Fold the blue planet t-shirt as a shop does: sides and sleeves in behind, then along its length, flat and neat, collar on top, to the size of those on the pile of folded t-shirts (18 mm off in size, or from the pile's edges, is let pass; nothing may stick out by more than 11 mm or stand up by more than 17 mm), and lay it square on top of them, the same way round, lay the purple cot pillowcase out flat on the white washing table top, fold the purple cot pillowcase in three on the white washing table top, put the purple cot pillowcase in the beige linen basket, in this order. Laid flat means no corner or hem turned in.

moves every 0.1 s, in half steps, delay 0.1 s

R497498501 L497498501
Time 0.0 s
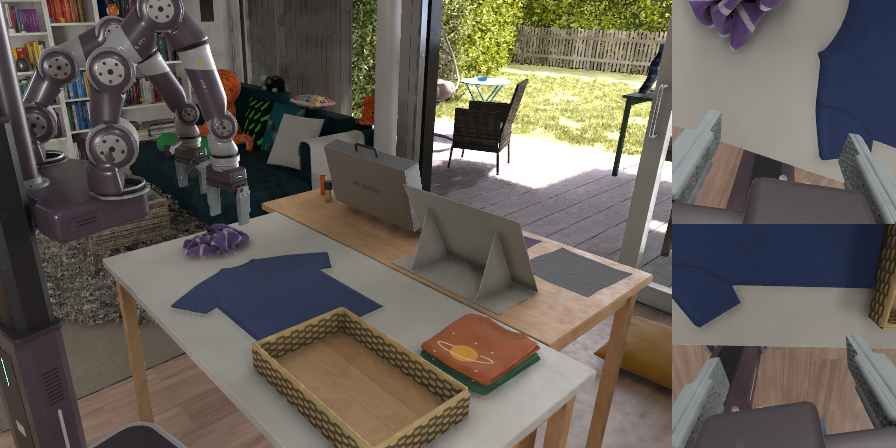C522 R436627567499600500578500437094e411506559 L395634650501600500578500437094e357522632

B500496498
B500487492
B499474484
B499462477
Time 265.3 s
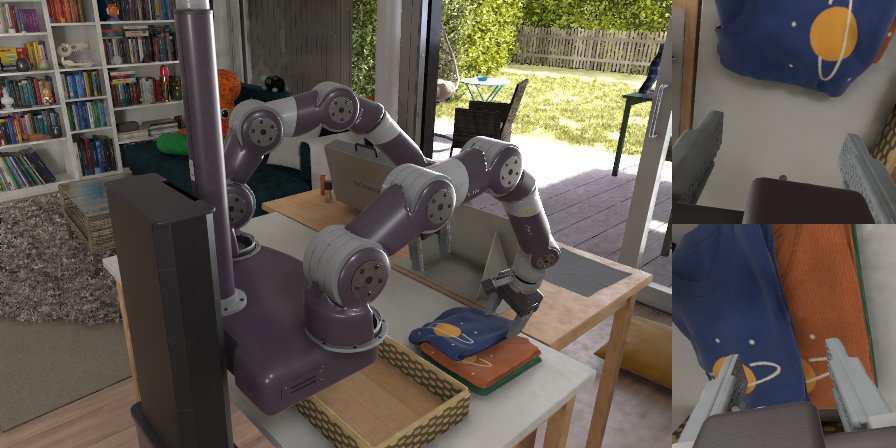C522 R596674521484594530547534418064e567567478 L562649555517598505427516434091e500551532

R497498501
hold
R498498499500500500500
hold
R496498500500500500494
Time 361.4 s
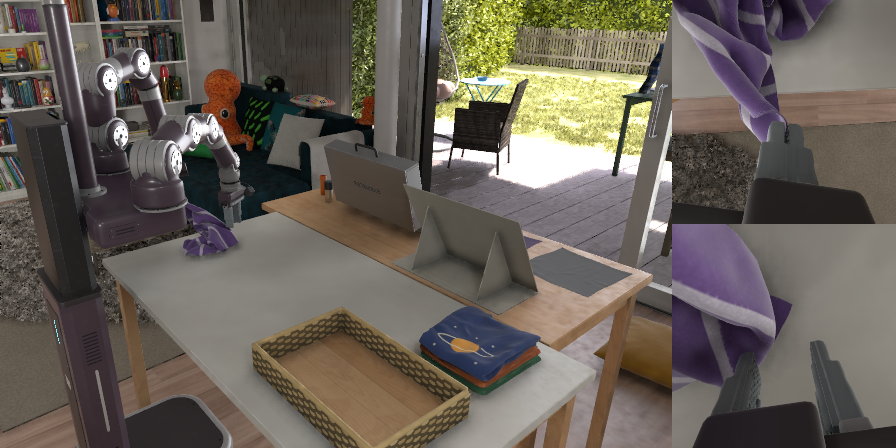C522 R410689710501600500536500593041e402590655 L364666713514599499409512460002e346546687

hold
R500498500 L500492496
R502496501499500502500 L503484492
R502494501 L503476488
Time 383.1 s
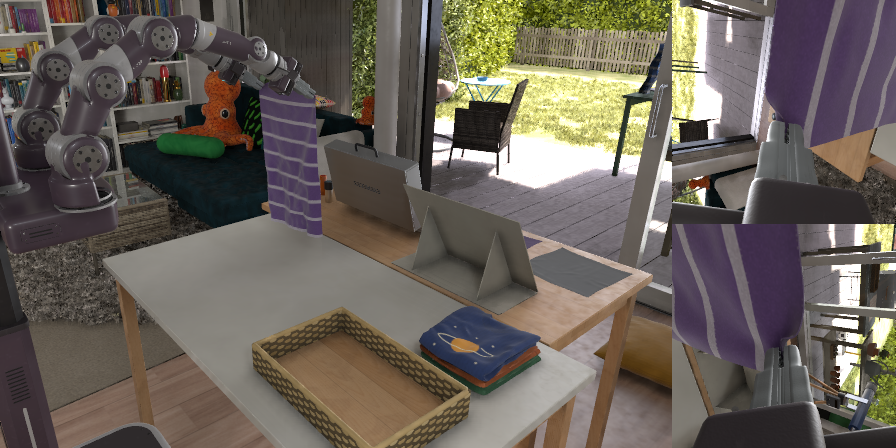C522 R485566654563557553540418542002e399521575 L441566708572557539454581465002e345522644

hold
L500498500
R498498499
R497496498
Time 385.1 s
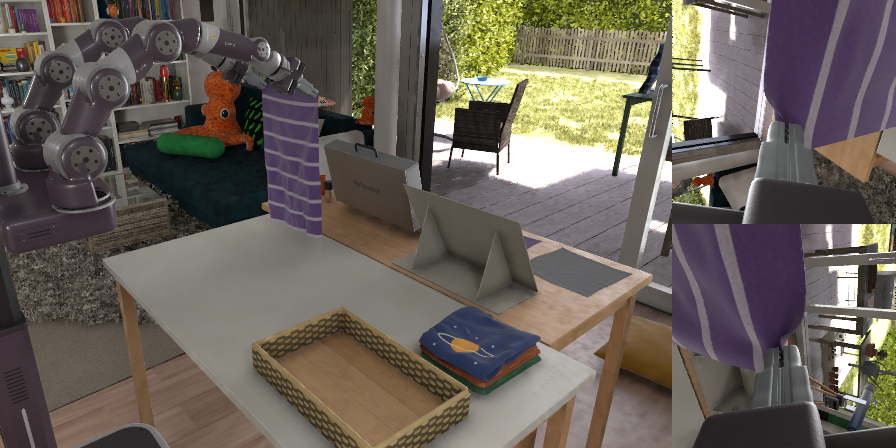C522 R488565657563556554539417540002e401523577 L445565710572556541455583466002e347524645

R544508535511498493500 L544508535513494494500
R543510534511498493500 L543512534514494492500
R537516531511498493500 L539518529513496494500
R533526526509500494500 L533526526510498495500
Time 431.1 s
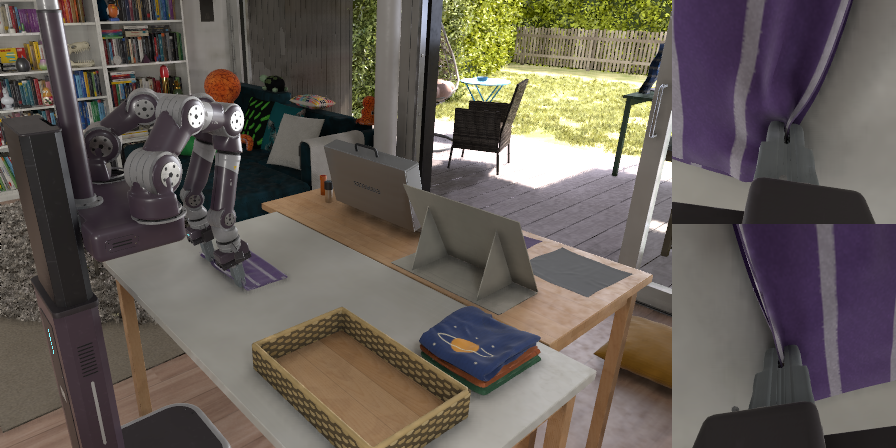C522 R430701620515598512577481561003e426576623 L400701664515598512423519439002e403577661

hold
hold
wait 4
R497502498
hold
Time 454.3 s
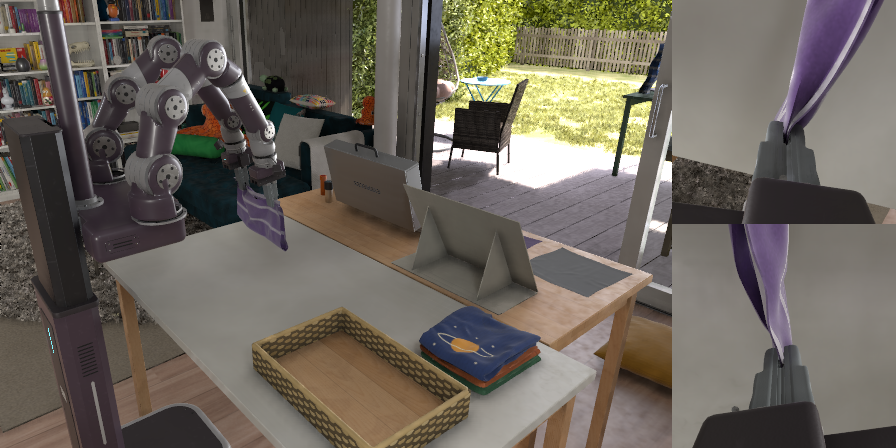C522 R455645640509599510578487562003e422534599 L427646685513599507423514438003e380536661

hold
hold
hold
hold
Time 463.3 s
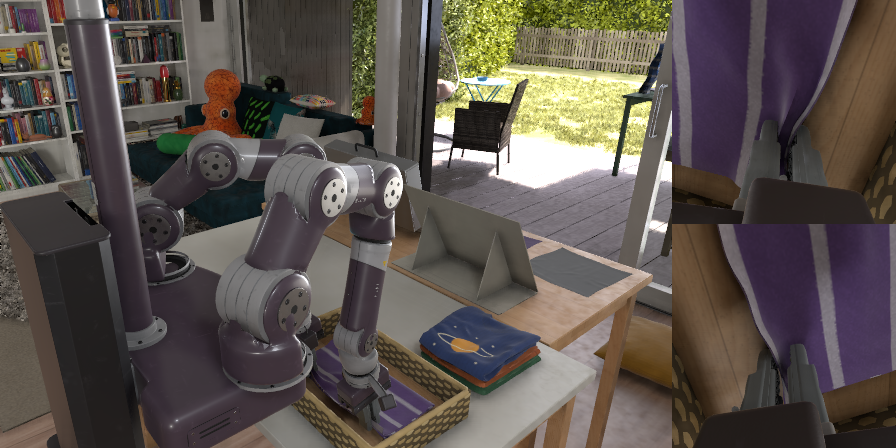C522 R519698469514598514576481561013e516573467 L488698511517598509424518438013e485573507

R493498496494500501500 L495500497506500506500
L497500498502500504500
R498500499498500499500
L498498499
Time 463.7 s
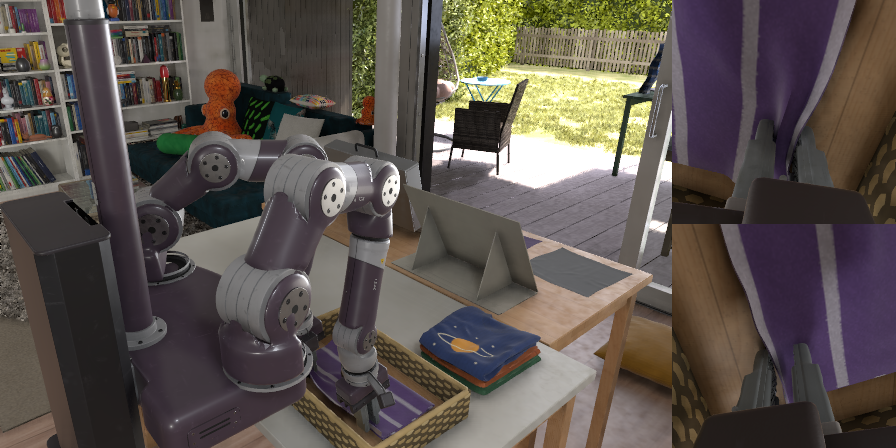C522 R519698468513598511577483562017e515573468 L487698510513599511423517438017e486573505

R498498499
hold
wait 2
R497498498499500502500 L497500498499500502500
R493498496498500503500 L493500496
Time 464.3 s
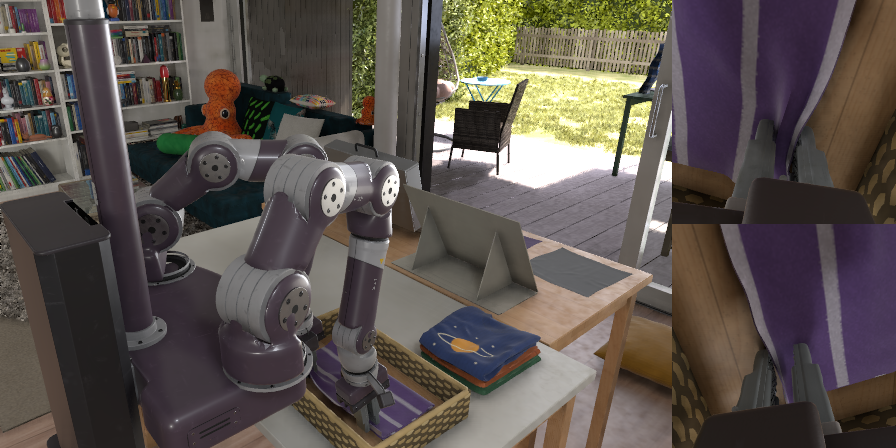C522 R519698468513598511577483562017e515573468 L487698510513599511423517438017e486573505

R490498494497500505500 L490498494497500505500
R489498491495500504500 L486496492494500506500
R488498490494500506500 L486498489494500506500
R486498489493500507500 L486498489495500508500
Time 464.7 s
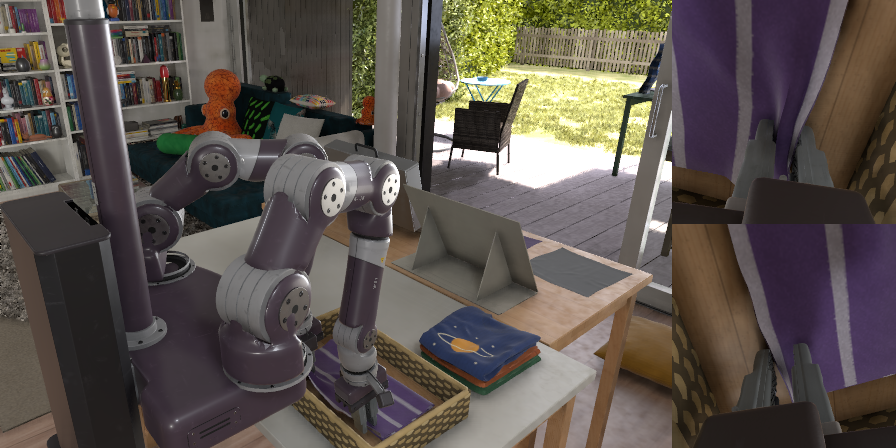C522 R517698467510599508577487562017e515572468 L486698509510599508423513438017e486572506

R488498490495500508500 L486498489495500508500
R488498490495500508500 L488498490493500507500
R491498492 L489500491494500506500
R492498495498500503500 L492500495
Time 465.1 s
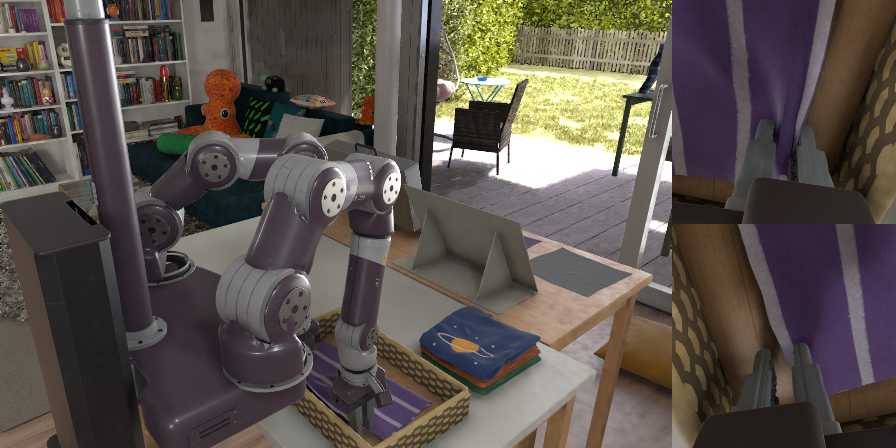C522 R514698465504600504578494563017e516571468 L483698507504600504422506437017e486572506

L495498497499500502500
hold
hold
hold
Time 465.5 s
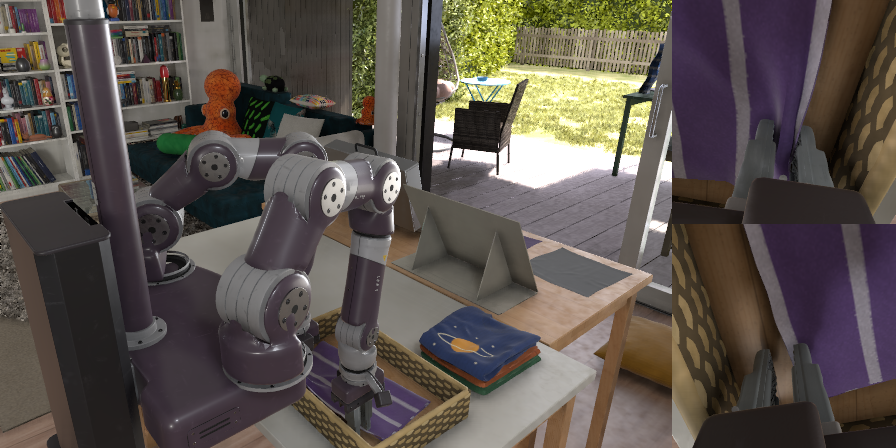C522 R514698464503600503578496563017e516571468 L482698506503600502422504437017e486571506

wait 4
R498490499496500502500 L492494495498500503500
R498482499495500504500 L486488489495500504500
R498472499497500505500 L489478491496500502500
R497466498 L493468496
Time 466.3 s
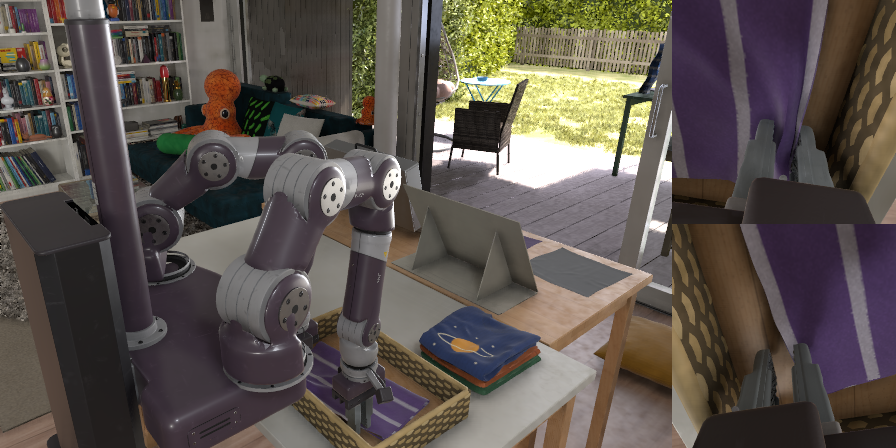C522 R514696464501600501578498563017e515569467 L481696505501600501422501437017e485570506

R498460499 L497458498
R499454502500500500503 L498452499
R500452500 L500452500
R500454500500500500505 L499452502499500502507
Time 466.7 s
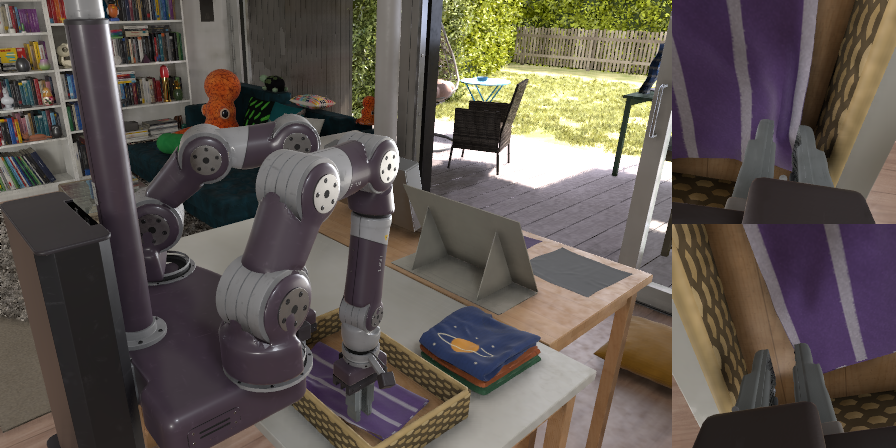C522 R513687464500600501578500563020e514560464 L480688504501600500422501437017e482561505

R501454498 L499452502
R501454498498500499513 L501452503500500500513
R503454499 L500452504
R504454500500500500514 L501452506500500500514
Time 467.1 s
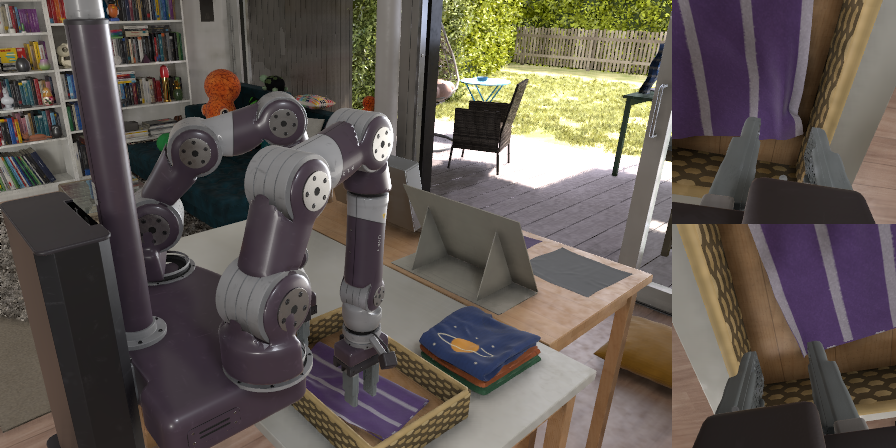C522 R514677464500600501578500563038e510550459 L480677505500600500422500437037e476551504

R506454499 L502454508
R507452500499500502513 L502454508500500500513
R510452499 L502452508
R508454498500500500510 L501454510499500502510
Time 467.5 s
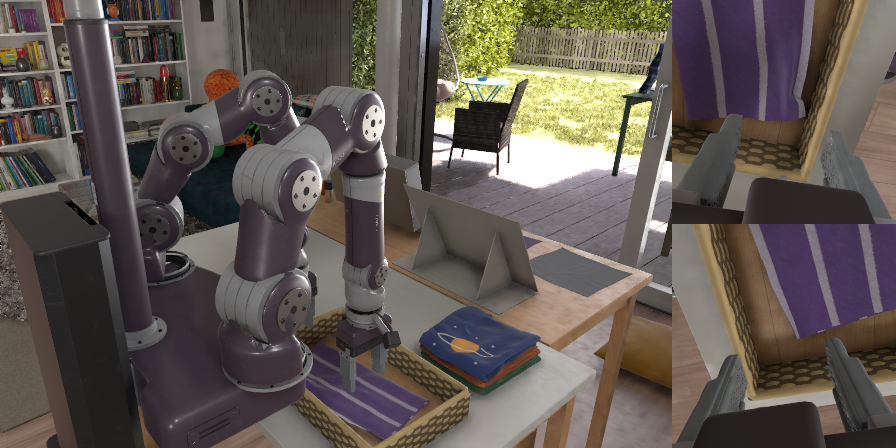C522 R516667464500600500578500563065e506541453 L481667507501600500422501437064e469541504

R510456499 L503458511
R510462499498500499506 L503462511500500500506
R507470500 L500470507
R504478500500500500500 L500480504
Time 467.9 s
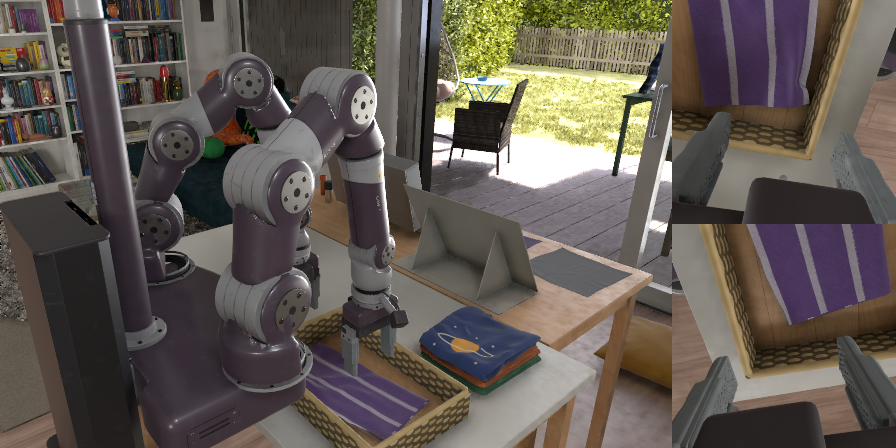C522 R518657464500600500578500563081e503534447 L481657509501600500422500437080e461534503

L501490503
R500496500 L499496502
hold
R498498499
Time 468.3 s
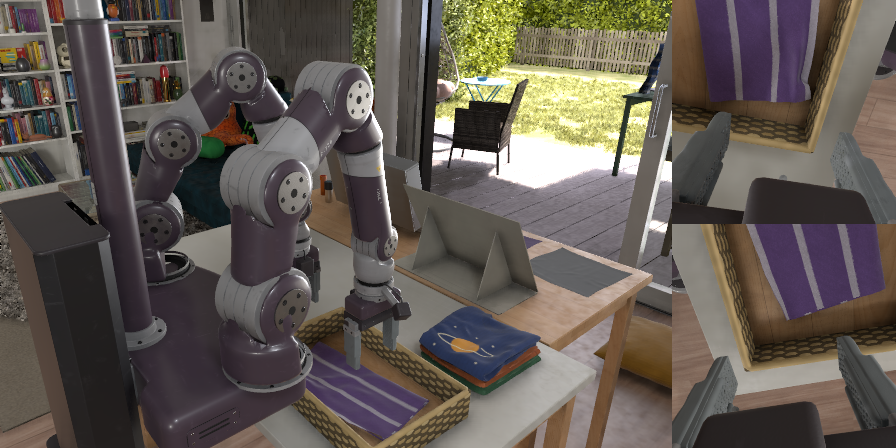C522 R519654464500600500578500563081e502532445 L482655510500600500422500437080e459532503

hold
hold
hold
hold
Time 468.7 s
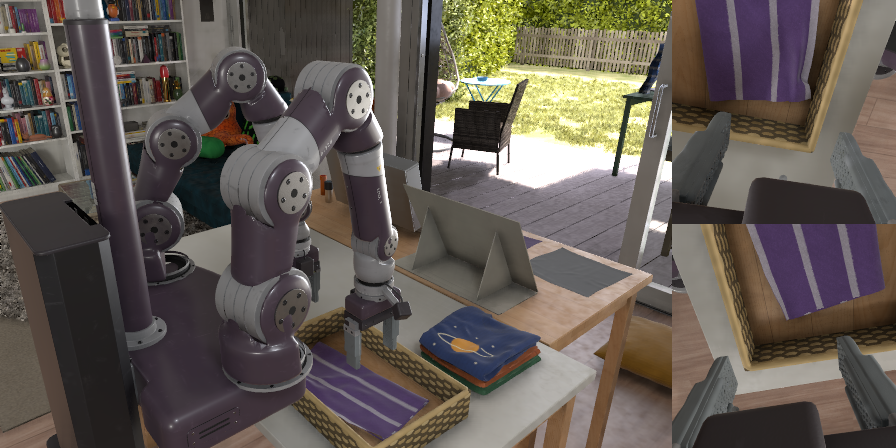C522 R519654464500600500578500563081e502532445 L481655510500600500422500437080e459532503

hold
hold
hold
hold
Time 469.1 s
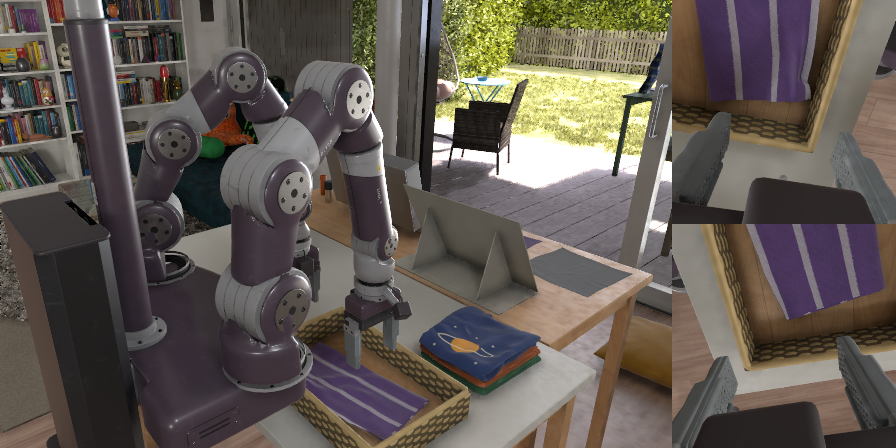C522 R519654464500600500578500563081e502532445 L482655510500600500422500437080e459532503

done
